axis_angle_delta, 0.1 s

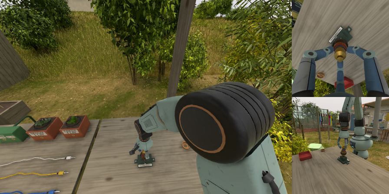R 357 265 942, 0 0 -100, 92 39 0, 40, tips 0 -28 147, 24 14 147, -24 14 147. Base. Camera 57 220 1576, 80 10 -59, 12 -99 0

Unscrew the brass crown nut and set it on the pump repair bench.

position: 0.0 0.0 0.0; rotation: 0.00 0.00 -1.00 27.0; gripper: 3.9; thumb: 0.0 0.0 0.0; index: 0.0 0.0 0.0; middle: 0.0 0.0 0.0
base: 0.0 0.0 0.0
